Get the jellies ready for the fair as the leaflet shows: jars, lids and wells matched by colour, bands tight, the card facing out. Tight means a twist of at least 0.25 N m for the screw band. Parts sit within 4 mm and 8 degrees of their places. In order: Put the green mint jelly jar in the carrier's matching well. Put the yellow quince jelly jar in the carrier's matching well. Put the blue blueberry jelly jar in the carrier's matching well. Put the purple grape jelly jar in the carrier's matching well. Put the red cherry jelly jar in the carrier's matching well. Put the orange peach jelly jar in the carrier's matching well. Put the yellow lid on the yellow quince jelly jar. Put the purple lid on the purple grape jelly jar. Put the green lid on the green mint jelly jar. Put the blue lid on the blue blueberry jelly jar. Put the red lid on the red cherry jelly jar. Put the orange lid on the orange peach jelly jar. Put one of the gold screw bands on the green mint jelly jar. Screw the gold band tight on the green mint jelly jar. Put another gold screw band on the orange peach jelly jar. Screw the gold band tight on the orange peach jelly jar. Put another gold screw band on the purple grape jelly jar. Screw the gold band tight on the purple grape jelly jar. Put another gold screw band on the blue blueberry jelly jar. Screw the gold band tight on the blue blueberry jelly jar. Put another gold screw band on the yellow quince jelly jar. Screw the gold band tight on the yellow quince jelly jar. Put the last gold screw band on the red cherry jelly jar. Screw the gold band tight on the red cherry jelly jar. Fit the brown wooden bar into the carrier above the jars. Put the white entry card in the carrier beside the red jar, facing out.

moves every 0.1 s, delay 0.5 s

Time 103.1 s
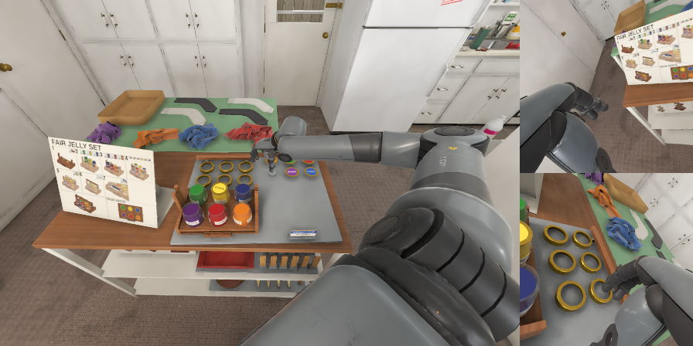C547 R504634391499600501428498570073t516502624i528591625m506591624r487540566e590561320 L362562242500600501558501419096t517513622i529394623m506393625r482393621e395580163 E465546

R528535514500495499500
R517532508500497499500
R507525503500498500500
R502513501
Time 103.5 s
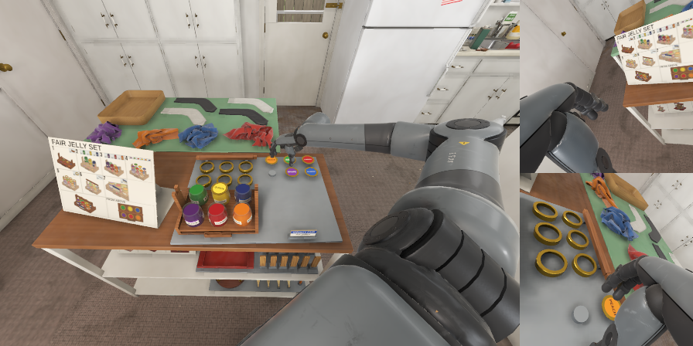C547 R524638403499600501424498565073t516502624i528591625m506591624r487540566e591558319 L362562242500600501558501419096t517513622i529394623m506393625r482393621e395580163 E465546

hold
hold
hold
R499506501500500499500
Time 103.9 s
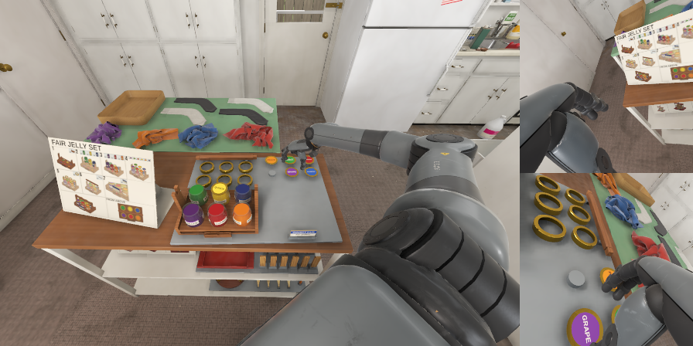C547 R536651409498600500420498560073t516502624i528591625m506591624r487540566e587568320 L362562242500600501558501419096t517513622i529394623m506393625r482393621e395580163 E465546

R498513502
R498517502
R499518501
R499515501
